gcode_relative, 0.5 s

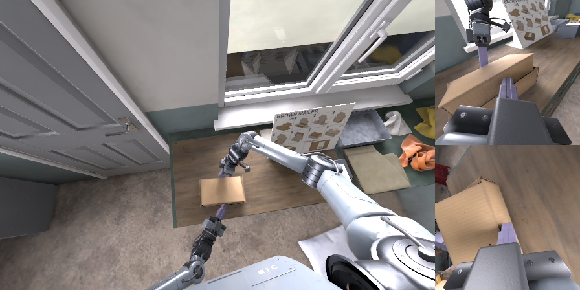R 370 -86 76, -22 43 -88, 86 -35 -38, 0. L 211 -48 98, 67 -70 -24, -74 -59 -33, 0. Base. Head -17 69. Camera 214 -16 963, 35 -10 -93, -29 -96 0

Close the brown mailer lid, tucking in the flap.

T1 G91 G1 X0.0 Y0.0 Z0.0 A0.0 B0.0 C0.0 S0.3
T2 G91 G1 X-7.3 Y4.8 Z32.5 A-3.5 B7.2 C1.9 S0.3
